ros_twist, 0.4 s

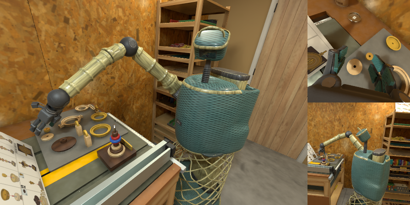R 967 -105 963, 54 -34 -77, -54 -84 0, 70. Base. Camera 658 668 1401, -34 -84 -41, -93 36 4

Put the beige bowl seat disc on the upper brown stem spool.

twist: {linear: {x: 0.000, y: 0.001, z: -0.003}, angular: {x: 0.00, y: 0.00, z: 0.00}}
gripper: {position: 0.070}
cmd_vel: {linear: {x: 0.000, y: 0.000}, angular: {z: 0.000}}
